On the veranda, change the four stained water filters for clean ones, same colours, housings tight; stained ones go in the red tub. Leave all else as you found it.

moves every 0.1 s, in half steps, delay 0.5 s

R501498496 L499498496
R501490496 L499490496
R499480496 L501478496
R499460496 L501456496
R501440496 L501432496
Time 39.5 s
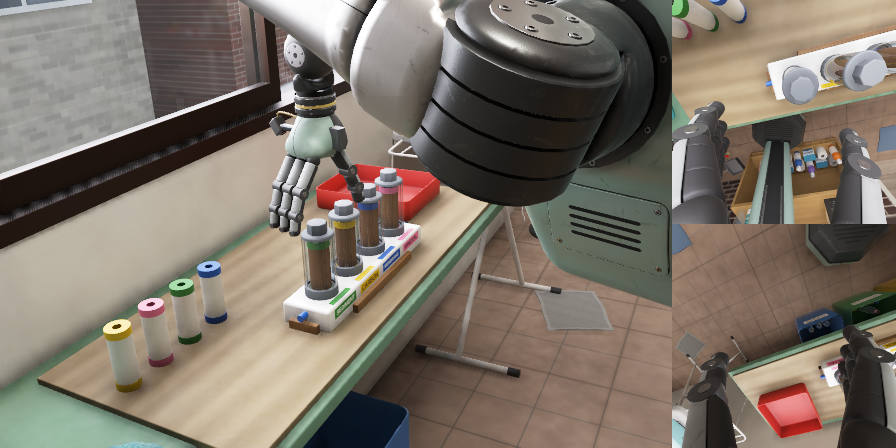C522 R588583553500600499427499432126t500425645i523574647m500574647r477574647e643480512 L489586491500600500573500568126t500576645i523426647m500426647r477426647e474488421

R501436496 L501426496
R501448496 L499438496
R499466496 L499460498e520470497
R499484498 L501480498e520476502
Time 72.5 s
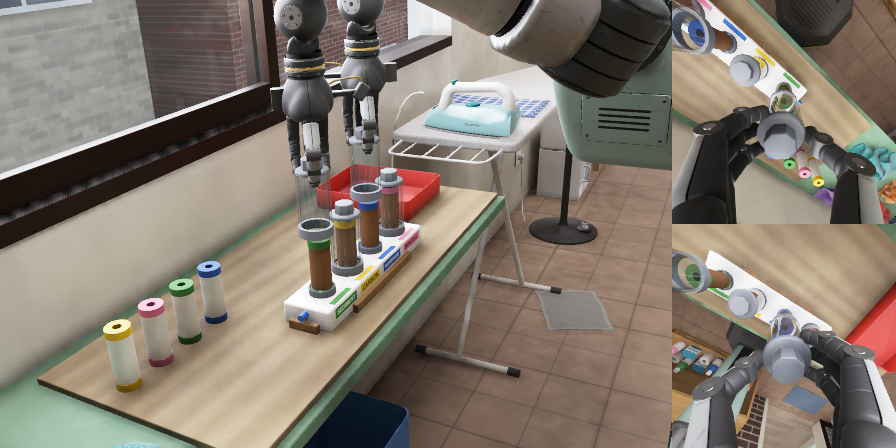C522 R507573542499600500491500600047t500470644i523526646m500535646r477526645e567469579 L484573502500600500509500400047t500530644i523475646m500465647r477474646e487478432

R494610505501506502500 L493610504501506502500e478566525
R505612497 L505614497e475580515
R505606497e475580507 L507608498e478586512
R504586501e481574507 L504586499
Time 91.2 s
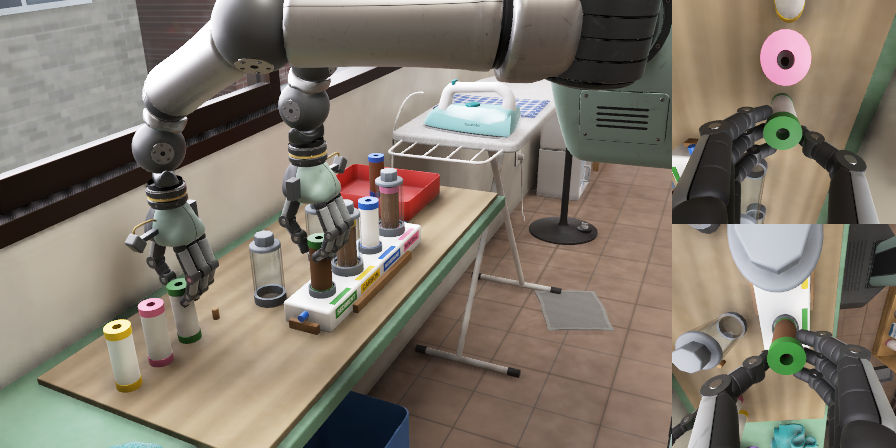C522 R485608501500600500588500452026t500481642i523522646m500525646r477514643e537505546 L431617488500600500412500548025t500519643i523478646m500476646r477488643e479512440

R502496501 Lt500475488
hold
Lt500474487i500521492m500523492r500501499
R502488501 L504490501t500473487m500524492r500502499
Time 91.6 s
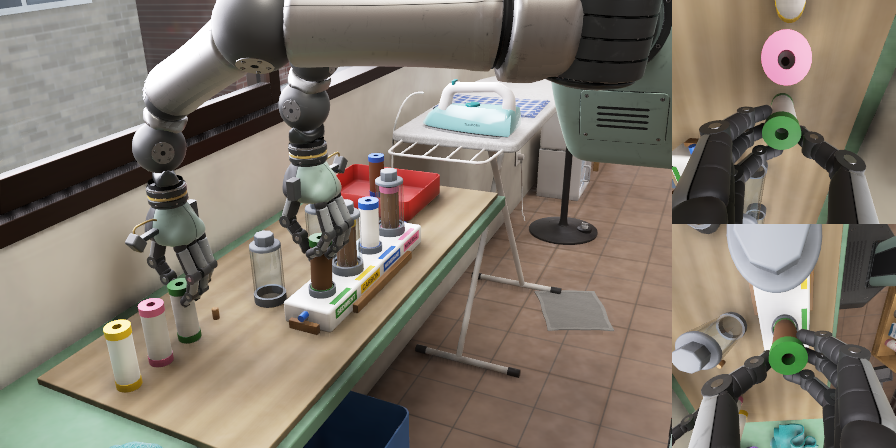C522 R485608501500600500588500452025t500482642i523523646m500525646r477504640e537505545 L431617488500600500412500548025t500519643i523478647m500476647r477494642e479512440

R502476501 L504476501t500473486i500522492
R502462501 L502456499t500472486
R504450501 L504438499t500472485i500523491m500525491r500501499
R504426501 L504416501
R504400499 L504392499
R507386504e518432497 L520380504
R510384516e527418500 L545388509
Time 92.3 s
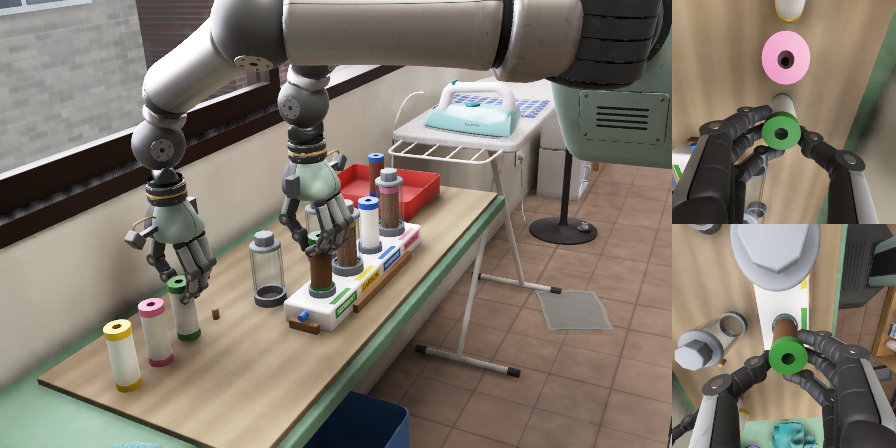C522 R485606501500600500588500452025t500482642i523523646m500525646r477504640e537504546 L431615488500600500412500548025t500518643i523478647m500476647r477496641e479510440

R519394541e535422523 L573412520e515442484
R534424575e544432555 L603450531e515450486
R544458605e549448579 L623480537e510468488
R546484618e548472590 L626494540e506486495
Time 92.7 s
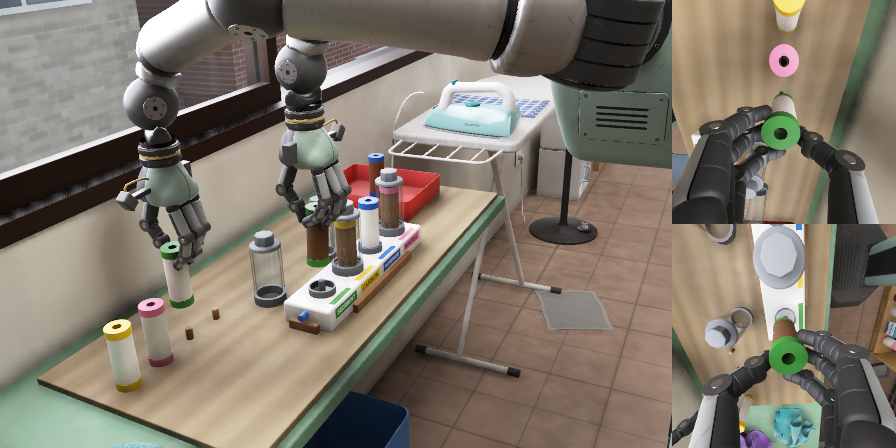C522 R485591501500600500588500452025t500482642i523523646m500525646r477504640e539495547 L431597489500600500412500548024t500518643i523478647m500476647r477497640e480500437

R547496621t500525488i500477491m500475491e550488592 L624500539e508482507
R547500616e551494586 L623506535e509480519
R547498614e556494579 L612526529e502498528
R549498615e559498574 L593558524
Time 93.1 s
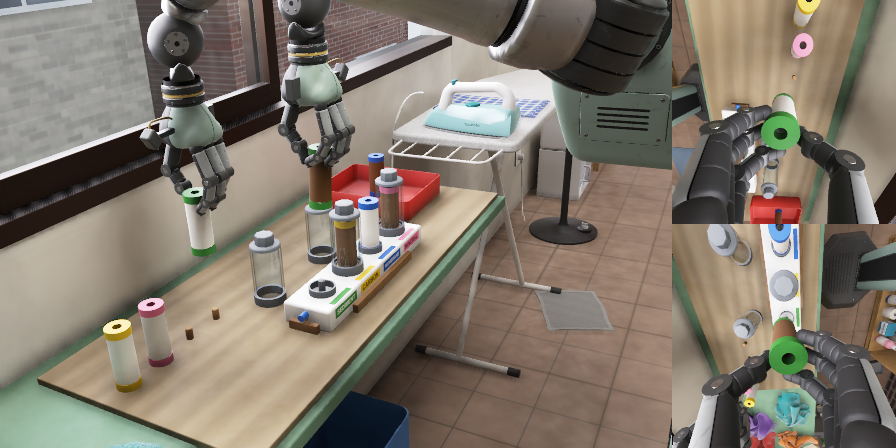C522 R488570509500600500588500452025t500482642i523523646m500525646r477504640e548478553 L446579492500600500412499548024t500518643i523478647m500476647r477497640e483487431

R548500619e563500569 L564578517
R546500618e563500561 L529576509e482556524
R546498618e564502557 L508556502e486548512
R547498616e563512554 L502526499t500473486i500524490m500526490
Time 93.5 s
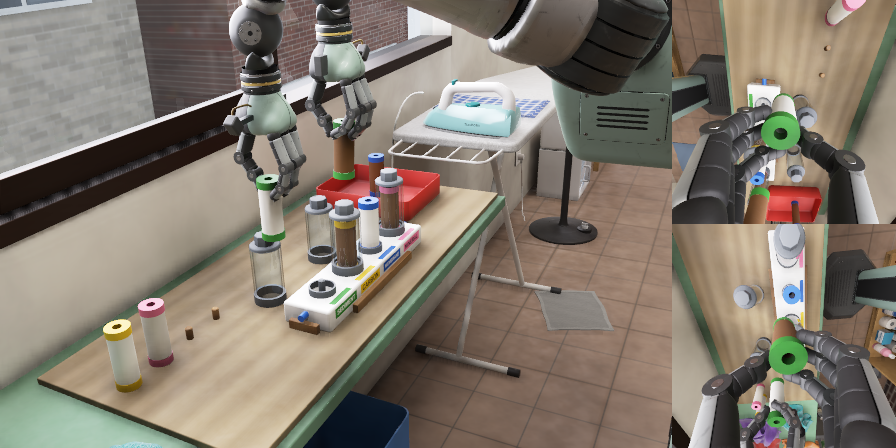C522 R498568535500600500588500452025t500482642i523522646m500525646r477504640e560473574 L473579500500600500412500548024t500518643i523478647m500476647r477497640e485483431

R549498615 L503506497
R549498615
R549498617
R547498616 L500498500
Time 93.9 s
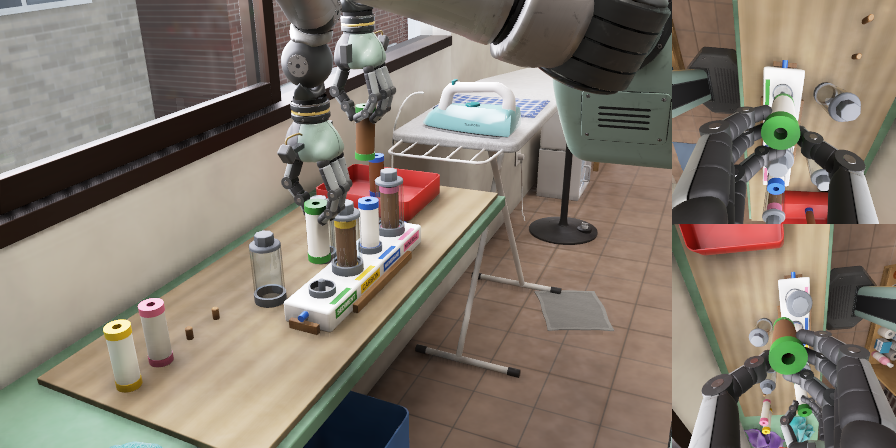C522 R509568561500600499588500452025t500482642i523522646m500525646r477504640e575472590 L487594504500600500412500548024t500518643i523478647m500476647r477497640e483490438

R547502616e545510524
R546510612e536512519
R541532600e523524520
R534568581e511548526
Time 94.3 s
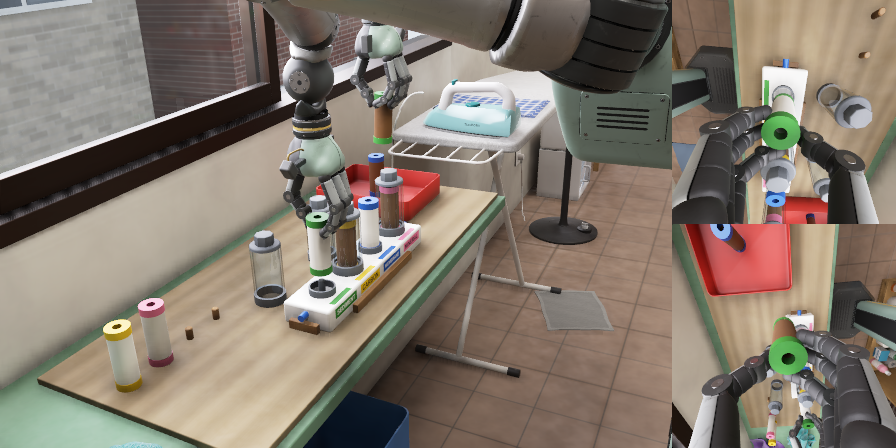C522 R519568586500600499588499452025t500482642i523522646m500525646r477504640e590475601 L487598504500600500412500548024t500518643i523478647m500476647r477497640e482493438

R522596552e500568529
R510610524e489584528
R503604505e485578521
R501582496e484560512
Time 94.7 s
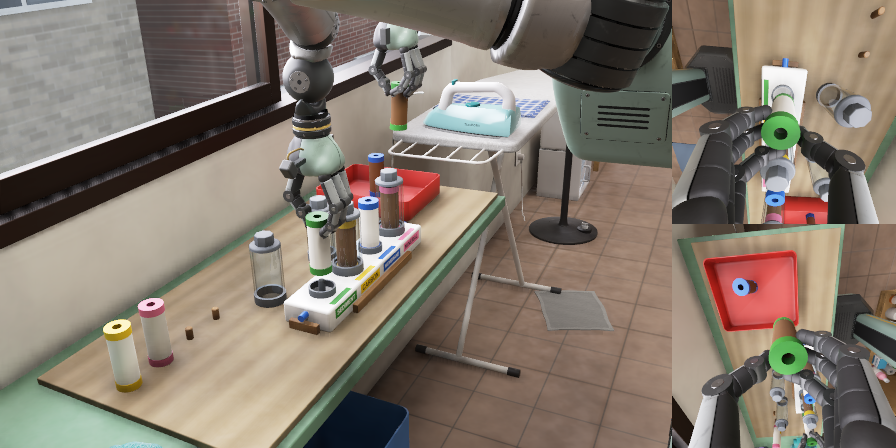C522 R529569612500600499588499452025t500482642i523522646m500525646r477504640e601477607 L487598505500600500412500548024t500518643i523478647m500476647r477497640e482493438

R502550494e488542507 Lt500473487
R502522494t500524489m500474490
R503506497
hold
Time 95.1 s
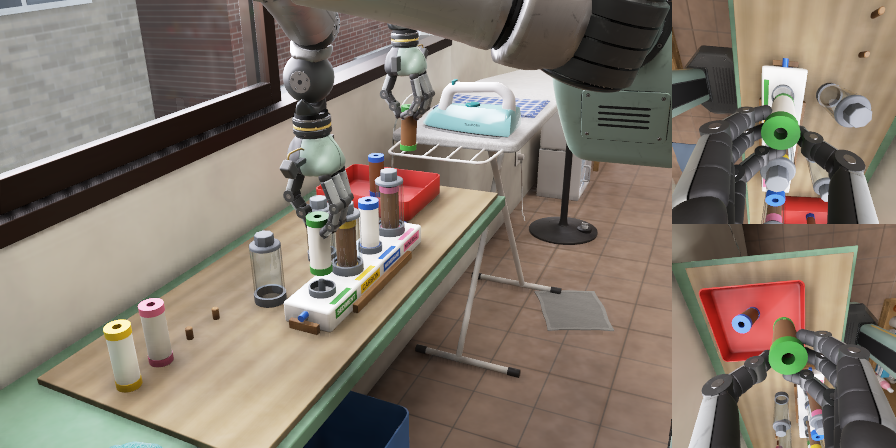C522 R534588625501600499588499452025t500482642i523522646m500525646r477504640e603491613 L487598505500600500412500548024t500518643i523478647m500476647r477497640e482493438

hold
hold
hold
L501498496
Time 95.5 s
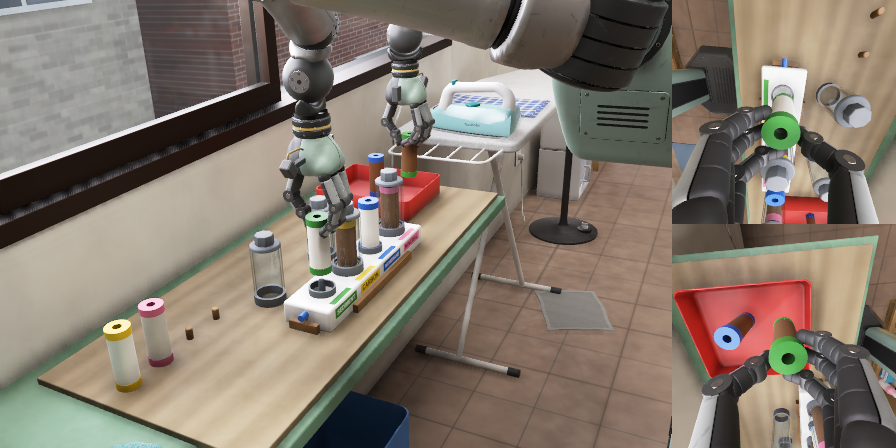C522 R534602625501600499588499452025t500482642i523522646m500525646r477504640e602500615 L487597504500600500412500548024t500518643i523478647m500476647r477497640e482493438

L500500494
hold
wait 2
R501506496 L501504496496500501500
R501516496 L501508496491500502500
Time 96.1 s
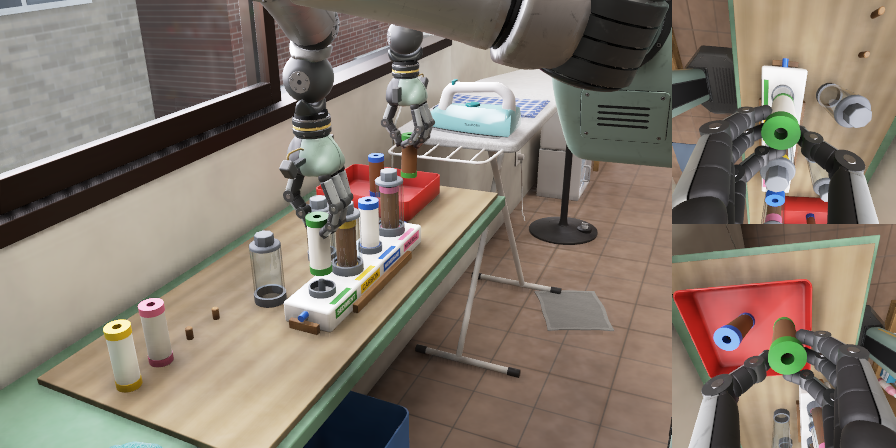C522 R534602625500600499588500452025t500482643i523522646m500524646r477504640e602500615 L487598504500600500412500548024t500518643i523478647m500476647r477497640e482493438

R501532498 L502512499
R501544498 L501516498t500474488i500525490
R501546496 L501518496
R501540496 L501520496
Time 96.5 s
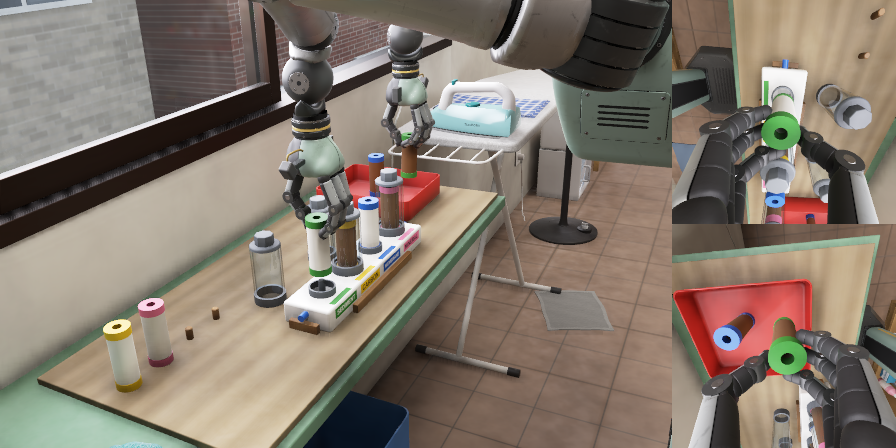C522 R534602625500600500588500452025t500482643i523522646m500524646r477504640e602500615 L486598504500600500412500548024t500518643i523478647m500476647r477497640e482493437

R501528496 L501522496
R502518499 L501524496
R501508498 L501524496
L501520496
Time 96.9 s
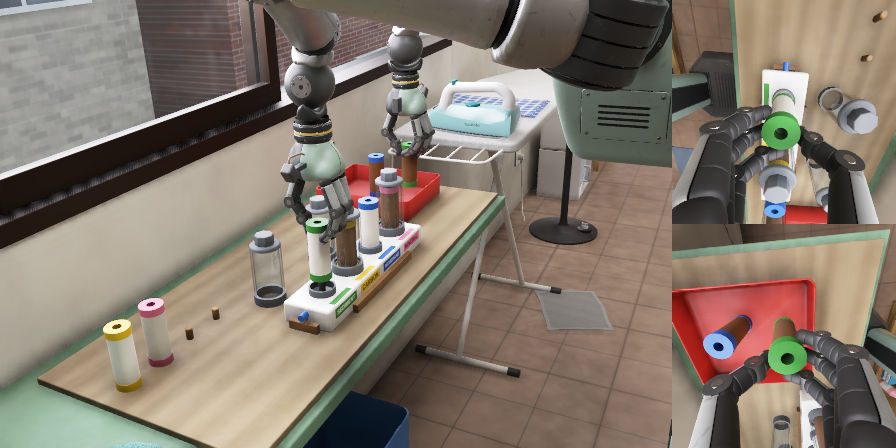C522 R534609625500600499588499452025t500482643i523522646m500524646r477504640e600504615 L486601504500600496412502548024t500518643i523478647m500476647r477497640e482495441

L501514496
hold
hold
R501494498
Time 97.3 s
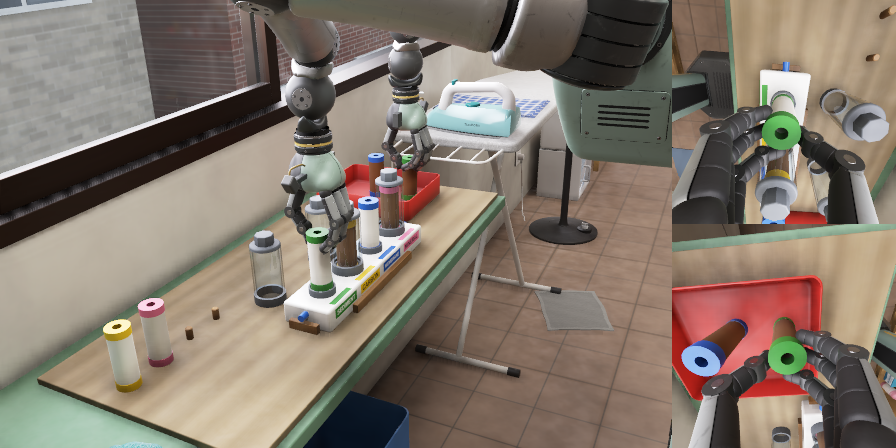C522 R534616624500600499588500452025t500482643i523522646m500524646r477504640e599507616 L486605504499600496412502548024t500518643i523478647m500476647r477497640e481498442

hold
hold
hold
R501498496500502500500t500522491i500479492m500477491 L502504494t500476489i500522491m500524491
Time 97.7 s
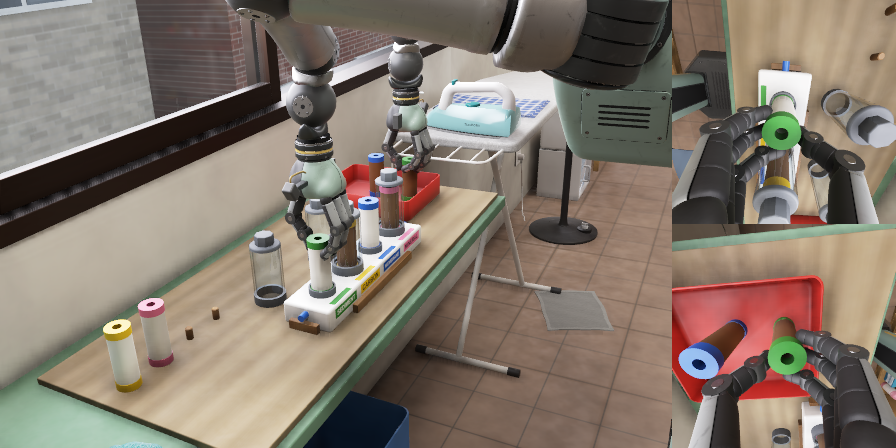C522 R534616624500600499588500452025t500481643i523522646m500524646r477504640e599508616 L486607504499600496412501548024t500518643i523478647m500476647r477497640e481499443

R501504496t500510497i500490497m500489497 L502502494t500489496i500510497m500511497
R501502496502502501500t500500499i500500501m500500501 Lt500501500i500500501m500500501
R501498498502504501500t500500499i500501500m500501500r500501500 L499500496i500499500m500499500r500499500
Rt500500499i500501500m500501500 L499498496
R501500498500502500500i500501499m500501499r500502500 L501498496t500500499i500500499m500500499r500498500
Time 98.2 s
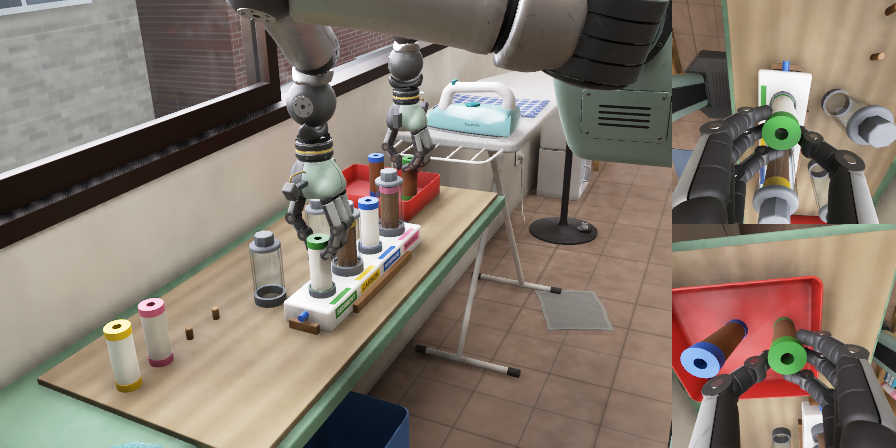C522 R534616625500600499588500452025t500481643i523522646m500524646r477504640e599508616 L486607504499600496412501548024t500518643i523478647m500476647r477497640e481499443

R501498498500502500500t500499500i500502500m500502500r500503501 L501494496t500501500i500499500m500499500r500497501
R501492496500502500500t500494501i500506500m500506500r500509502 L501490496t500506500i500495500m500495500r500491502
R501480496500500500500t500488501i500510500m500509500r500519504 L501476496500492500500t500512501i500490500m500491500r500481505
R501464496500492500500t500485502i500511500m500511500r500524505 L501458498500482500500t500515501i500489499m500489499r500476505
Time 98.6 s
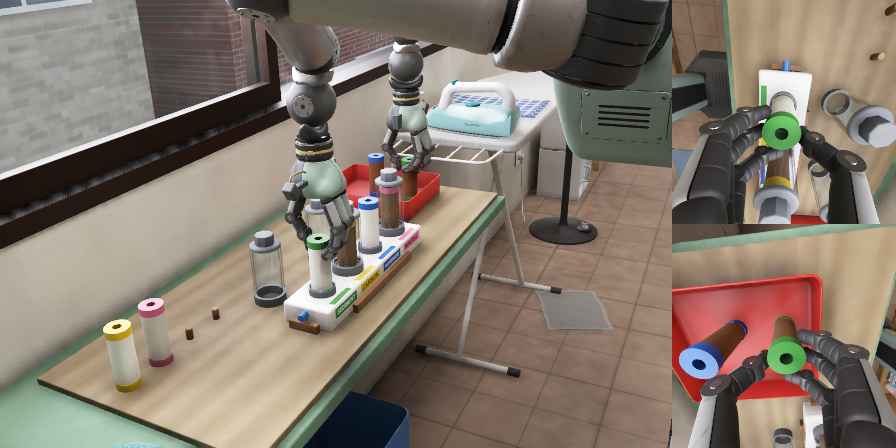C522 R534616624500600500587500450029t500479643i523523647m500526647r477504640e599508616 L486607504499600496412501548028t500521644i523477647m500475647r477497640e481499443

R497436491500480500500t500485501i500511500m500511500r500524504 L494430500502460501500t500514501i500489500m500489500r500477504
R488416478500468500500t500486501i500511500m500511500r500520502 L484412504501438502500t500513501i500490500m500490500r500481502e510458488
R468428447500452500500t500487500i500511500m500511500r500516501 L463426512501416502500t500512500i500489500m500489500r500484501e513454504
R447452417500438500500t500487500i500511500m500511500r500514500 L444452521503396503500t500512500i500489500m500489500r500486500e508480515
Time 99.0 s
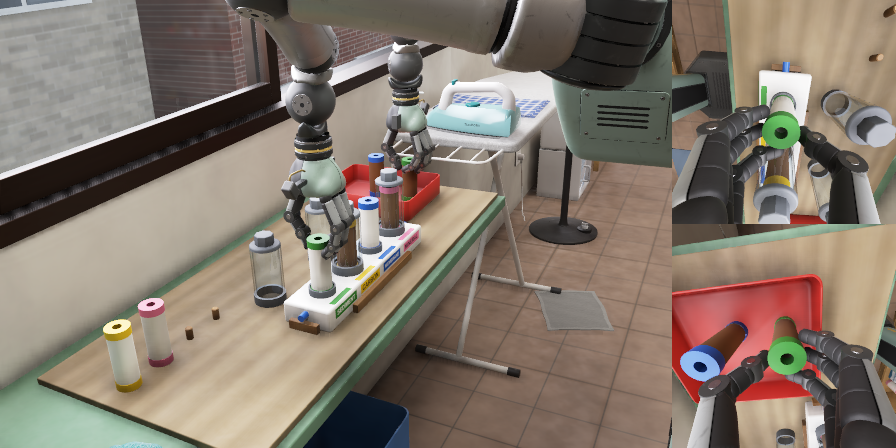C522 R534616624500600500586500449033t500478643i523526646m500528647r477508641e599508616 L486606504500600496412502548032t500522644i523475647m500473647r477493641e481498442

R433478403502434499500t500491500i500507500m500507500 L431480527503390503500t500510500r500489500e505496526
R427494397502434499500m500503500 L427500528502390501500m500496500e504508537
R430500398500434500500i500501500m500499500 L432520526502392501500m500500499e497528537
R434498399498434499500 L444540521503396503500m500501500e492548533
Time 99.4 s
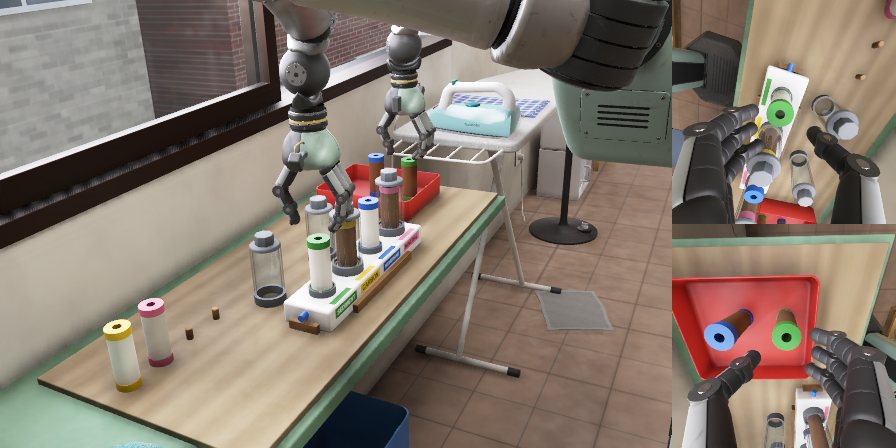C522 R532604623500600500592500461062t500462645i523539647m500541647r477535647e601502615 L485593505500600496402501521060t500538645i523462647m500460647r477466646e482492439

R435496397499434502500 L467556513503418503500m500501500
R433498395499434502500 L486562504502446501500
R433498396500434500500 L496542499502472501500
R432498398500436500500e422490420 L501516498
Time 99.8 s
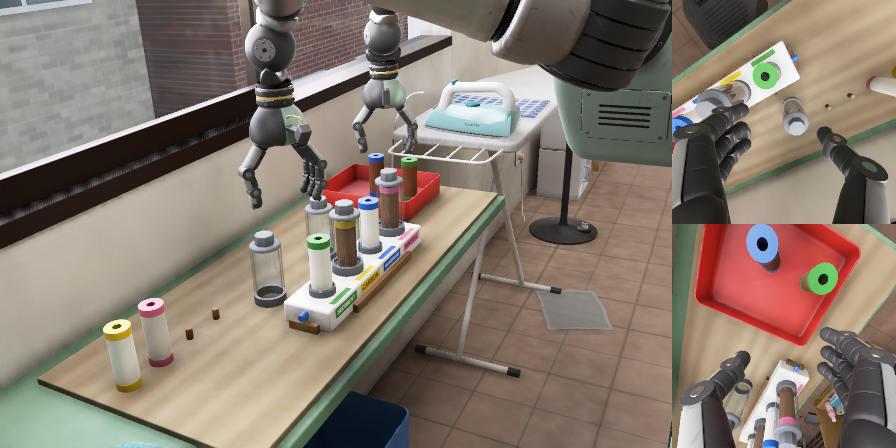C522 R519598604500600501600500508082t500450645i523549647m500551647r477548647e587496609 L471587511501600498417499445081t500549645i523452647m500450647r477452647e484489444

R436498399499436502500 L502504499
R438500406499438502500 L504500499499500502500
R453510427500450500500
R470518453500466500500 L502496501500500500500
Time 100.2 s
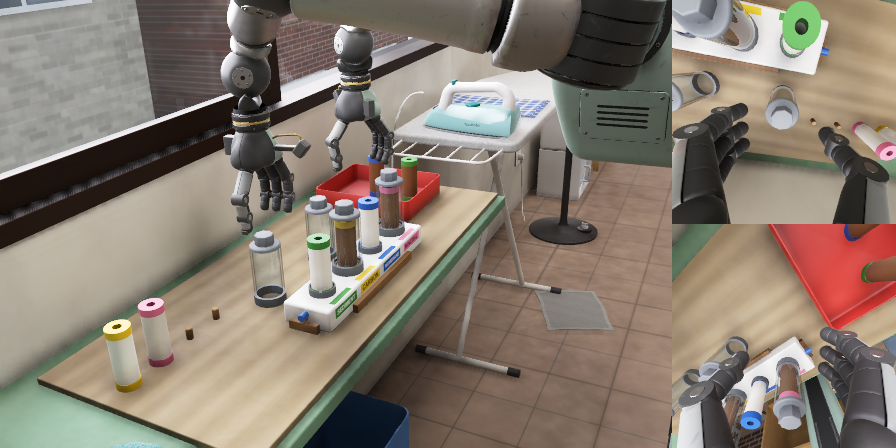C522 R504598582500600500583500555082t500450645i523549647m500549647r477549647e570494598 L462598514501600499464500407082t500550645i523451647m500451647r477451647e482500448

R486516477499482502500
R498508493499494502500 L504498501
R504500501
hold
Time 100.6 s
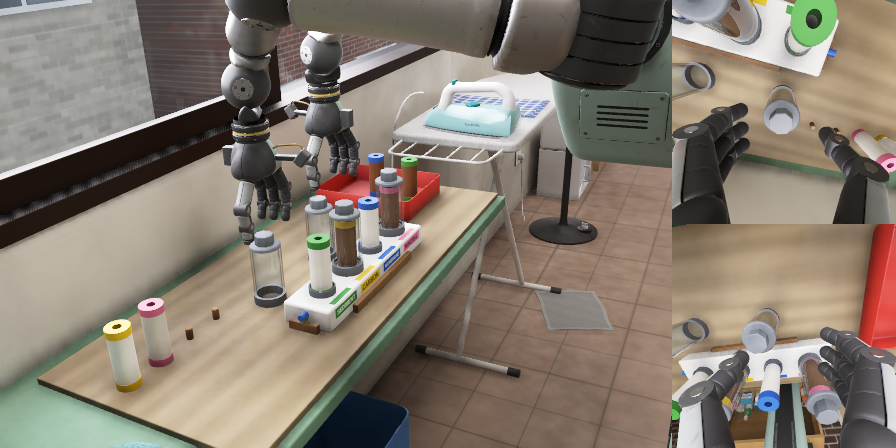C522 R489598561500600500548500588082t500450645i523549647m500549647r477549647e554492581 L462601514500600500468500405082t500550645i523451647m500451647r477451647e482502448

hold
hold
hold
hold
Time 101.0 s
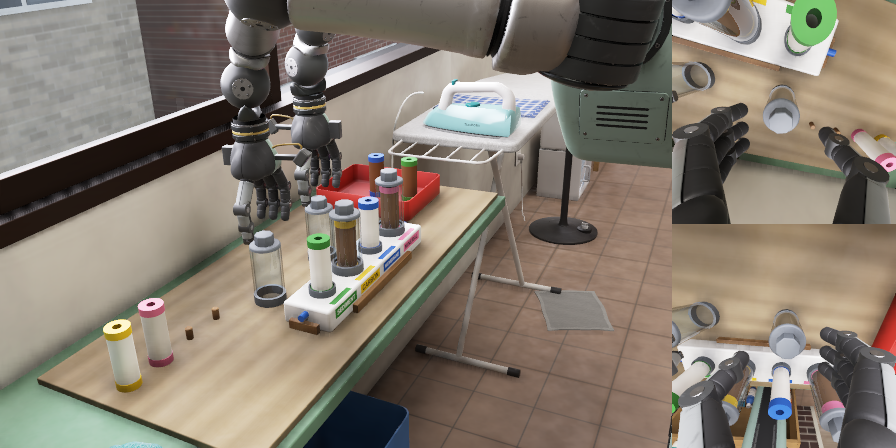C522 R484602554500600500532499595082t500449645i523549647m500549647r477549647e549494574 L461601514500600500468500405082t500551645i523451647m500451647r477451647e482501448

L504498501
R502500499
L504498501
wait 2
R504520501t500502500i500498500m500499500r500498500 L502518499t500498500i500501500m500501500r500502500
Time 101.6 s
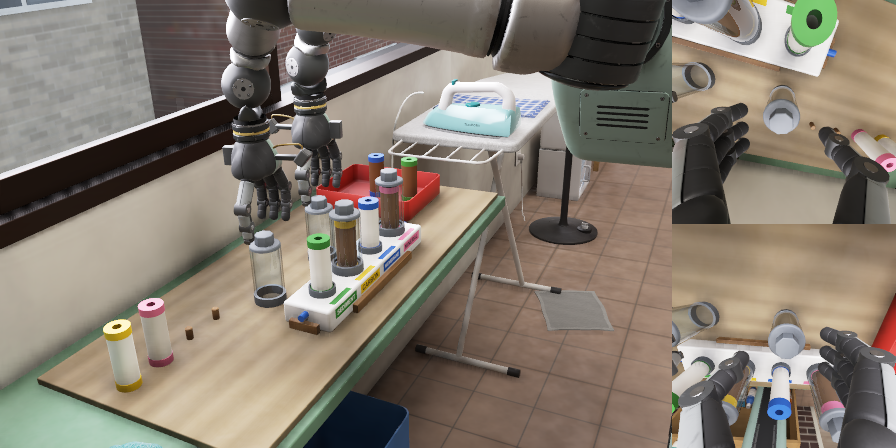C522 R484602554500600500533500595082t500449645i523549647m500549647r477549647e549494574 L462601514500600500468500405082t500551645i523451647m500451647r477451647e482502448

R504540501t500506500i500495500m500495500r500495500 L503538497t500495500i500505500m500505500r500505500
R504546501t500509500i500492500m500492500r500491500 L501546496t500492500i500508500m500508500r500508500
R502538499t500511500i500490500m500489500r500489500 L501540498t500489500i500511500m500511500r500510500
R504524499i500489500m500489500r500488500 L502524501i500511500m500511500r500511500
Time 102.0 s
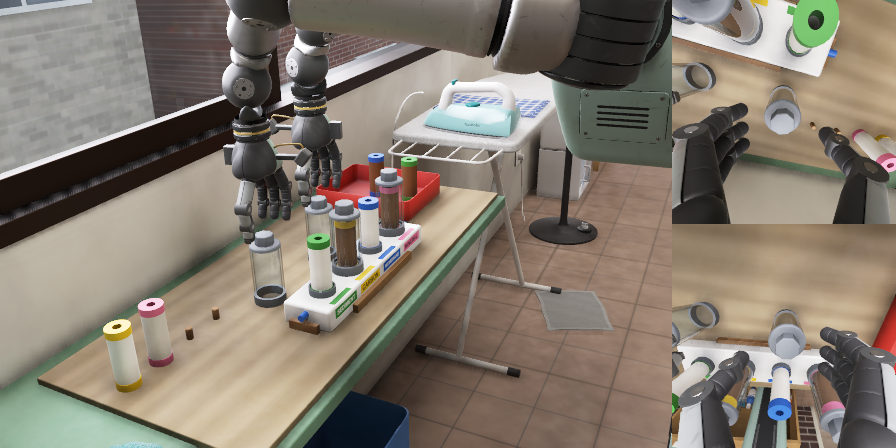C522 R484602554500600500533500595082t500449645i523549647m500549647r477549647e549495574 L462601515500600500468500405082t500551645i523451647m500451647r477451647e482502449

R504512499t500506500i500488500m500488500r500488500 L504512499t500493500i500512500m500512500r500512500
Rt500507500i500488500m500488500r500488500 Lt500493500i500512500m500512500r500512500
Rt500509500i500494500m500501500r500495500 Lt500491500i500505500m500511500r500506500
Ri500495500r500495500 Lt500497500i500505500m500500499r500505500
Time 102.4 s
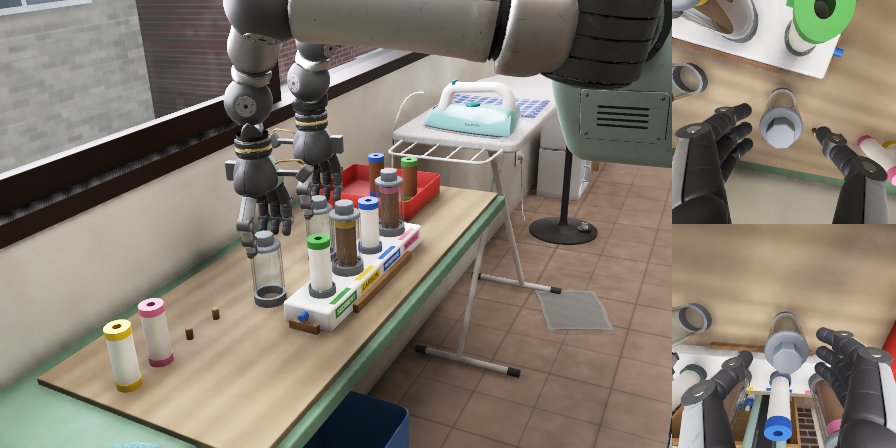C522 R484610554500600500533500595071t500455645i523543647m500544647r477542647e548499574 L462609514500600500468500405071t500545645i523457647m500456647r477457647e481506449

Rt500506499i500497499m500494499r500497499 Lt500493499i500503499m500505499r500503499
Rt500517495i500490497m500482496r500490497 Lt500480494i500511497m500513496r500510497
Rt500529489i500483495m500473494r500483495 Lt500467488i500516495m500521494r500516495
R504496501t500534486i500483495m500473493r500482495 L502496499t500465486i500516495m500525493r500517495
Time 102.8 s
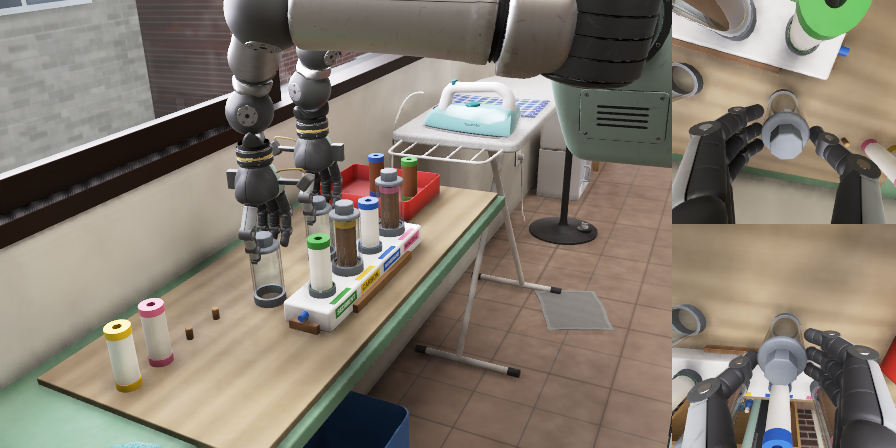C522 R485612554500600500533500595052t500463645i523530647m500532647r477529647e547501574 L462611514500600500468500405051t500538645i523470647m500468647r477470647e481508450

R504484501t500535485i500483495m500471492r500481494 L502482499t500465486i500517495m500528492r500518495
R502464499 L502464499
R502432499 L504434499
R504404499 L504406499i500516495e507446496
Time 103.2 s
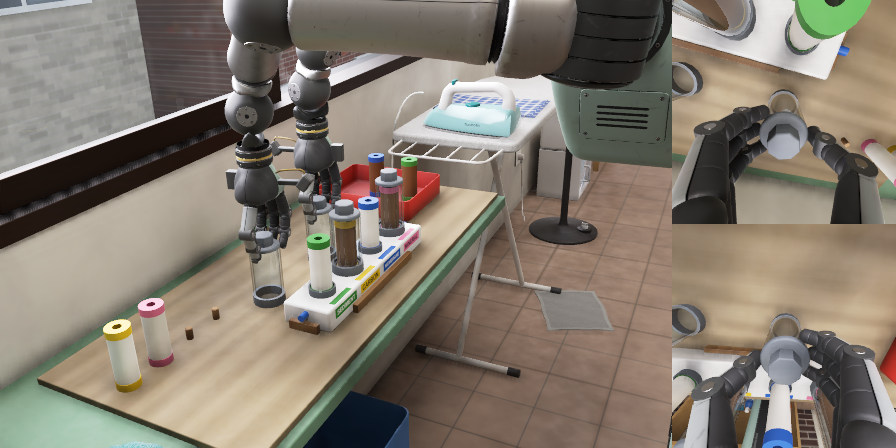C522 R484612554500600500533500595049t500468645i523525646m500534647r477525646e547501574 L462611514500600500468500405048t500533645i523476646m500467647r477475646e481508450

R504386499 L504384499e516420501
R509380497500496500500 L509380497500496500500e523410499
R532390484500484500500 L531390486500484500500e522420482
R557410469500470500500 L557410471500470500500e521428465
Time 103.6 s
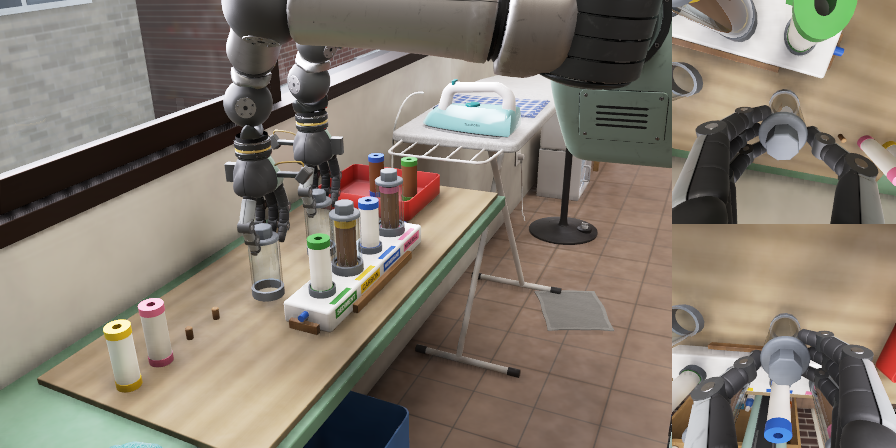C522 R484608554500600500533500595047t500468644i523524646m500533647r477524646e548499574 L462607514500600500468500405047t500532644i523477645m500467647r477476646e481506449

R580446455500456500500 L582446458500458500500e515448450
R592480450500448500500 L595480449498450499500e503480447
R582496458501454498500 L582498456499456498500e500494458
R557500469501468498500 L557500469501466498500e506486475
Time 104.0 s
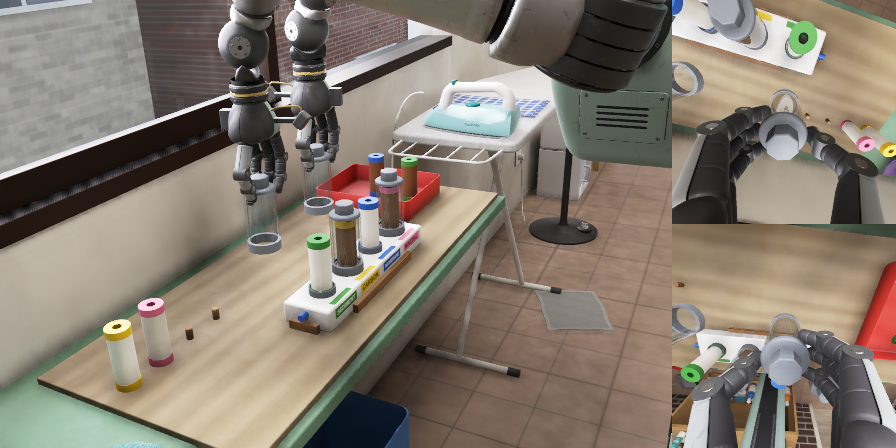C522 R486583554499600501530500595047t500468644i523524646m500533647r477524646e553485575 L463582514500600500471500404047t500532644i523477645m500467647r477476646e484490446

R532502483498482499500 L532500484500480500500e507484490
L514500494
R504498499
L502498501499500498500
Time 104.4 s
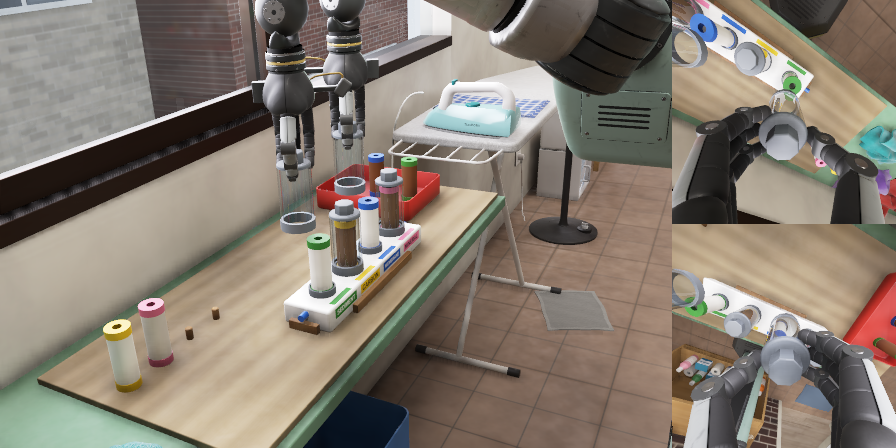C522 R503574544499600500497499600047t500468644i523524646m500533647r477524646e563473579 L481573504500600500502500400047t500532644i523477645m500467647r477476646e487479435

hold
hold
R506508500 L504508501504500501500
R508518502 L506518502
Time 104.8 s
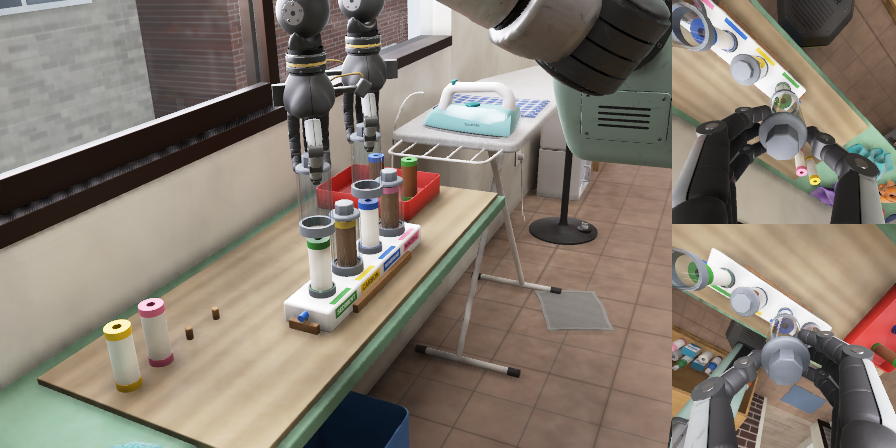C522 R509574541500600500486500599047t500468644i523524646m500533647r477524646e566471581 L486573501500600500514500401047t500532644i523477645m500467647r477476646e488476431

R506528502 L504528501504500501500
R502536501 L501536502502500501500
R502554501502500501500 L502554501
R502572499 L502570499
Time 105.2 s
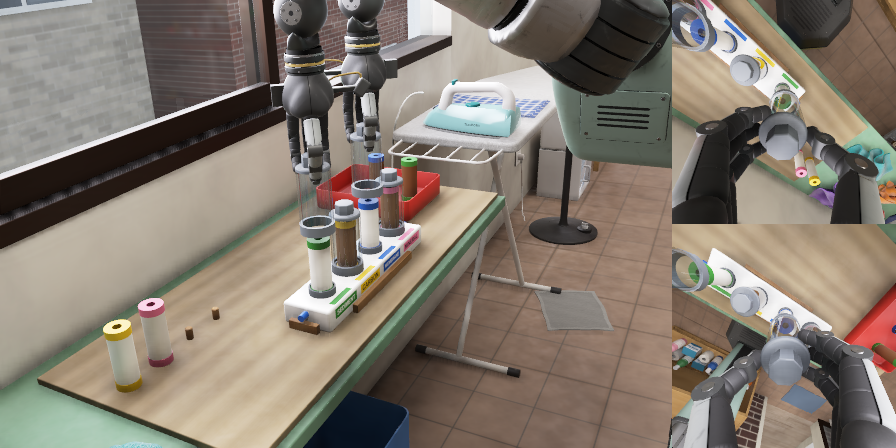C522 R509574541500600500486500599047t500468644i523524646m500533647r477524646e566471581 L486573501501600500514500401047t500532644i523477645m500467647r477476646e488476431

R502574499 L502574499e485540521
R502570501 L502570499e488536519
R502544501 L504544501
R504520499 L504518499
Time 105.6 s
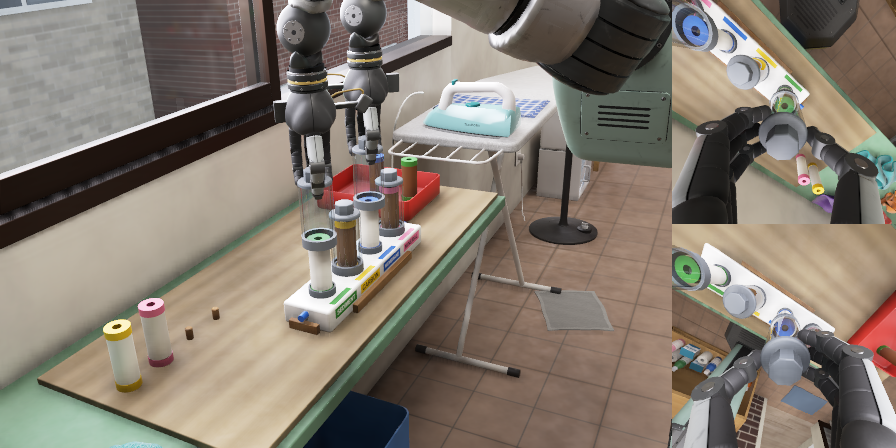C522 R509582541500600500486500599047t500468644i523524646m500533647r477524646e564474581 L486581502500600502514502401047t500532644i523477645m500467647r477476646e486480431

L502502499
hold
hold
hold
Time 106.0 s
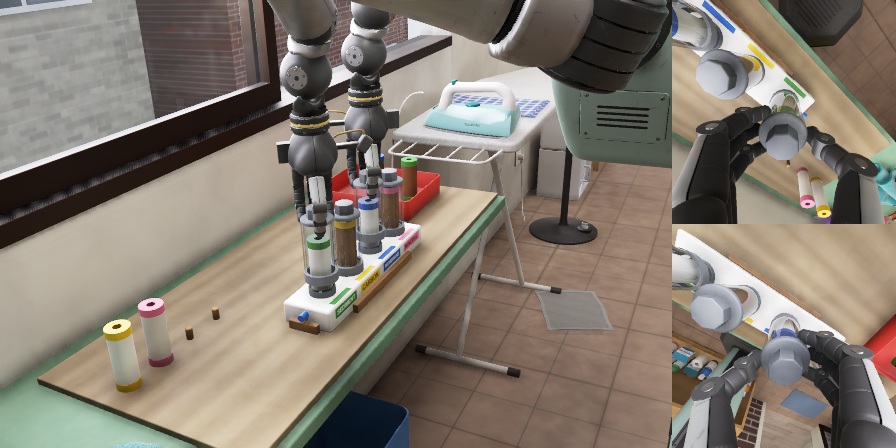C522 R509598541500600500486500599047t500468644i523524646m500533647r477524646e559483582 L486597501500600501514501401047t500532644i523477645m500467647r477476646e483488435

R500500506494500500500 L502500507496500501500
R499502510490500499500 L503502511491500503500
R502502509 L505502512
R503504505 L505504504
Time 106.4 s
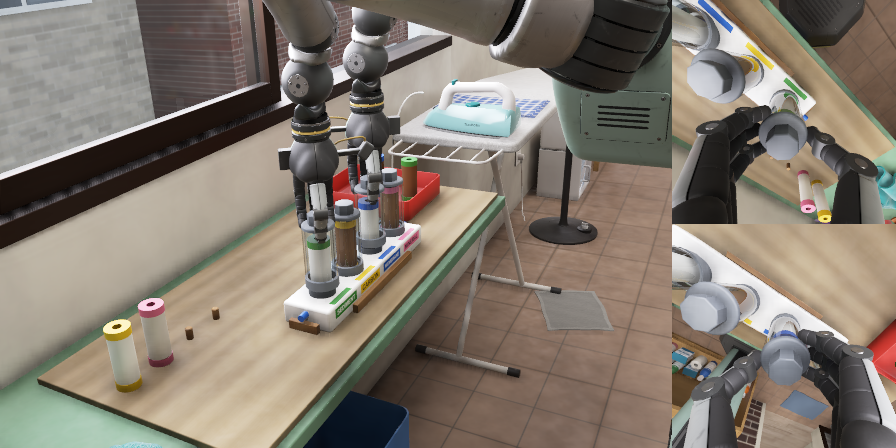C522 R509599541500600501486499599047t500468644i523524646m500533647r477524646e558485582 L486598501500600502514502401047t500532644i523477645m500467647r477476646e483490435

R503502497 L504502495
R502500492500500500500 L503500490
R503500490 L502502492
R502500492 L502500494
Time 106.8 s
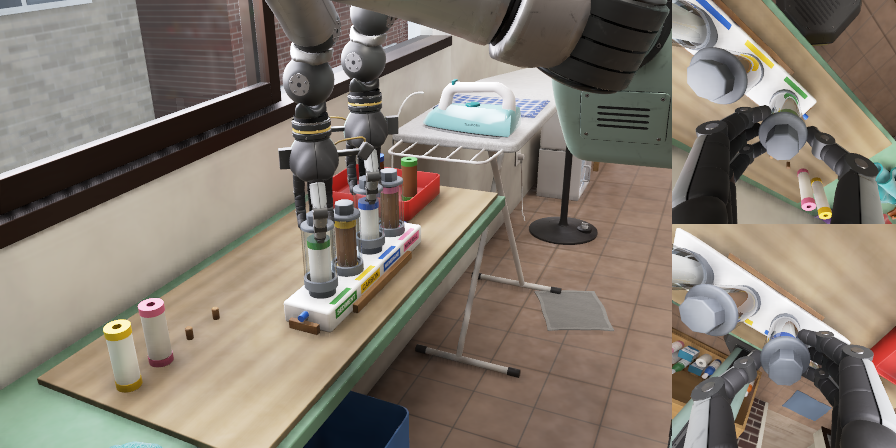C522 R509599542500600496486504599047t500468644i523524646m500533647r477524646e559486584 L486599503499600498514498401047t500532644i523477645m500467647r477476646e483490439

R504500495502500501500 L504500495502500501500
R504500495504500501500 L504500495504500501500
R504500495504500501500 L504500495504500499500
R501500496504500499500
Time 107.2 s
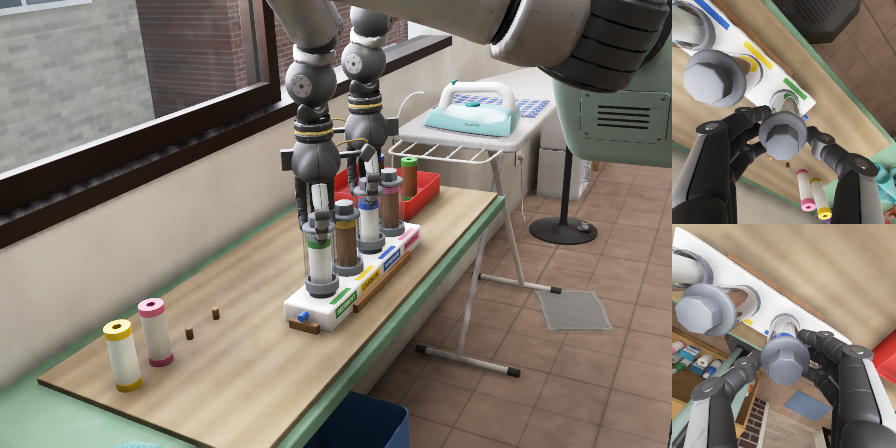C522 R509600542500600496486504599047t500468644i523524646m500533647r477524646e559487584 L487599502499600498514498401047t500532644i523477645m500467647r477476646e483490440

Ri500484496m500471491r500482495
R502498501 L502498501500500500500
hold
hold
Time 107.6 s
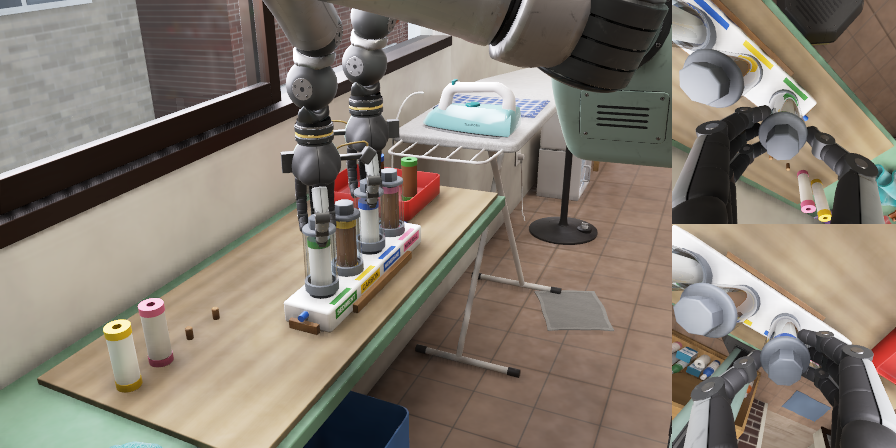C522 R509601541500600498486502599047t500468644i523524646m500533647r477524646e558487583 L487600502498600500514500401047t500532644i523477645m500467647r477476646e483491438

R502500499500506500500 L502500501498506499500
R502504499500512500500 L502504501499514498500
R502504499500522500500 L502504501499524498500
R502500499500534500500 L504502499498534499500
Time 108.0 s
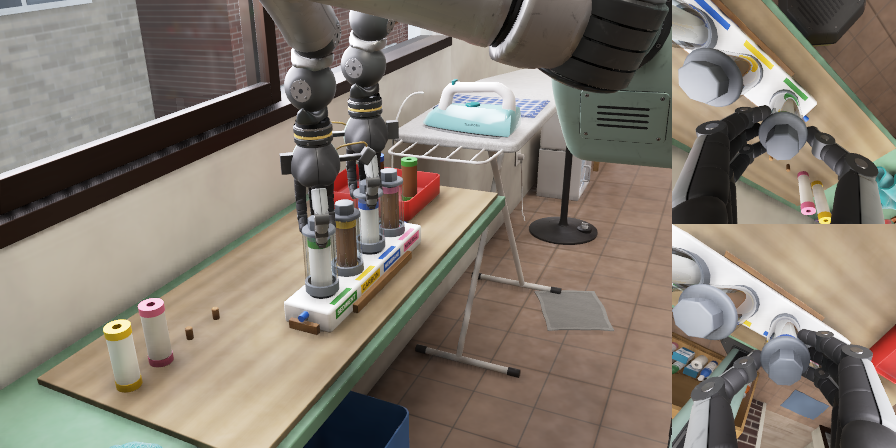C522 R509601541500600500486500599047t500468644i523524646m500533647r477524646e557487581 L487600502499600501514501401047t500532644i523477645m500467647r477476646e482491437

R502502499500550500500 L504502499498548499500e504490514
R502502499498562499500 L504502499498562499500
R502502499498580499500e498522508 L504502499498582499500
R502502499500596500500 L504502499498598499500
